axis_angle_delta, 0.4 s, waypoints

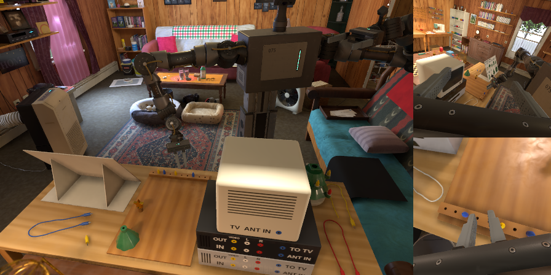R 287 -532 845, 58 8 -81, 14 -99 0, 22. L 382 98 1391, 12 -98 -14, -99 -12 0, 110. Camera 1217 -547 1600, -83 13 -54, 17 98 -3

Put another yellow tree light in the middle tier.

right position: -3.5 -4.0 -0.8; rotation: -0.19 0.73 -0.65 1.1
left position: 0.0 0.0 0.0; rotation: 0.08 0.03 1.00 0.1
